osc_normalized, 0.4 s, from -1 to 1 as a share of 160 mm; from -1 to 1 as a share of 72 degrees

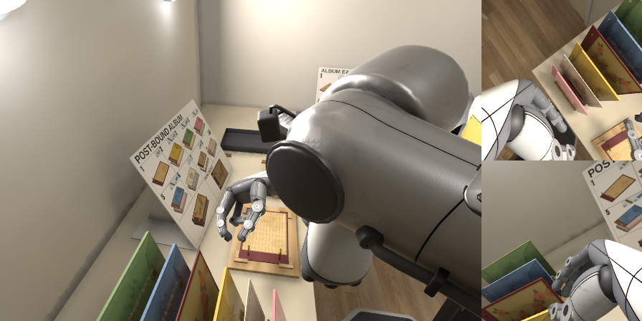R 593 154 1015, 13 89 -44, 91 -28 -30, 17, tips 16 34 134, 26 67 135, 7 67 135, -11 44 72. L 477 252 1124, 2 -76 -64, 2 -64 76, 10, tips 15 -31 134, 17 -69 135, 7 -47 80, -11 -43 71. Base. Camera 538 547 1411, 11 -85 -52, -99 -14 4

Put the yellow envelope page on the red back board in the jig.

[-0.015, 0.059, -0.328, 0.000, 0.000, 0.000, 0.66, 0.000, 0.000, 0.000, 0.000, 0.000, 0.000, 0.000, 0.000, 0.000, 0.000, 0.000, 0.000, 0.000, -0.004, 0.001, 0.000, 0.000, 0.000, 0.79, 0.000, 0.000, 0.000, 0.000, 0.000, 0.000, 0.000, 0.000, 0.000, 0.000, 0.000, 0.000, 0.000, 0.000, 0.000]
